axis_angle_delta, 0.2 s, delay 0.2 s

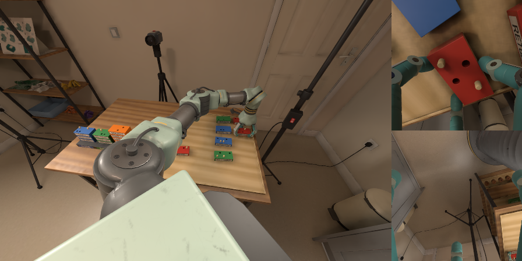R 312 -248 295, 0 0 -100, 0 100 0, 142, tips 0 -82 147, 71 41 147, -71 41 147. L 602 347 27, 0 0 -100, 65 76 0, 62, tips 0 39 147, 33 -20 147, -34 -20 147. Base. Head 55 45. Camera 73 67 578, 40 58 -71, 82 -57 0

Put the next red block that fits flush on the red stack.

right position: 0.0 0.0 0.0
left position: -1.2 0.6 2.3; gripper: 4.4; thumb: 0.0 -0.6 -0.1; index: -0.5 0.4 -0.1; middle: 0.6 0.4 -0.1
base: 0.0 0.0 0.0
